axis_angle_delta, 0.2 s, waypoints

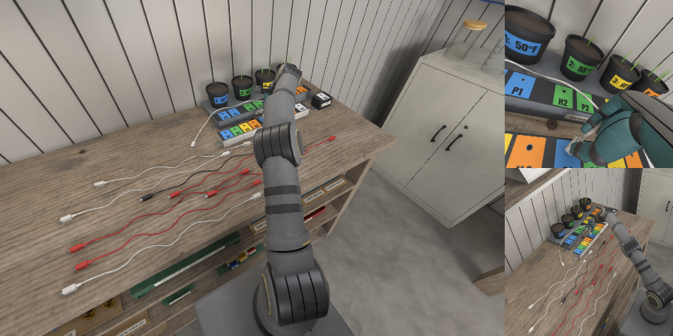R 621 -297 75, 12 21 -97, 87 -49 0, 8, tips 13 25 105, 13 53 106, 5 37 63. Base. Head -30 49. Camera 7 118 571, 57 -33 -75, -51 -86 0

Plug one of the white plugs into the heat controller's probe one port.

position: 0.0 0.0 -0.2; gripper: 0.1; thumb: 0.0 0.5 0.0; index: 0.1 -0.6 0.0; middle: 0.0 0.0 0.0
base: 0.0 0.0 0.0
